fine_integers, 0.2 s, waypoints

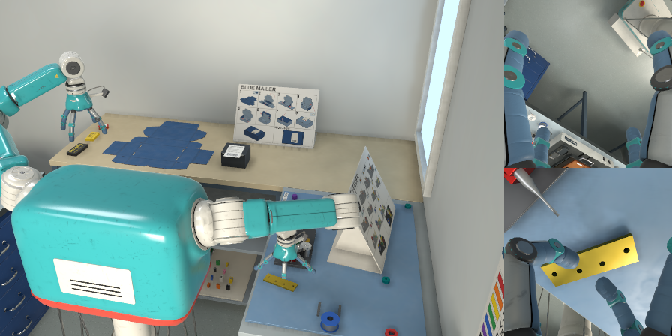R 378 -369 44, -1 0 -100, -99 -12 1, 26, tips 0 -20 111, 96 0 108, 0 20 111, -94 0 110. L 416 308 486, 0 0 -100, 0 -100 0, 126, tips 0 73 123, 73 0 123, 0 -73 123, -73 0 123. Base. Camera -902 -548 1175, 85 19 -49, 22 -98 0
37759,-36857,4434,23439,-20849,-165,2623,0,-2004,11100,9631,0,10846,0,1959,11093,-9423,0,11037,41599,30841,48560,31402,-20,-43,12610,0,7271,12312,7279,0,12309,0,-7275,12310,-7277,0,12310,0,0,0

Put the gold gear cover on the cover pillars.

37432,-36316,4634,22868,-21472,-180,4521,0,-2895,11112,9544,0,10892,0,2916,11112,-9628,0,10835,41573,30839,48601,31414,12,-6,12610,0,7273,12311,7281,0,12308,0,-7278,12309,-7279,0,12308,-61,-2,1
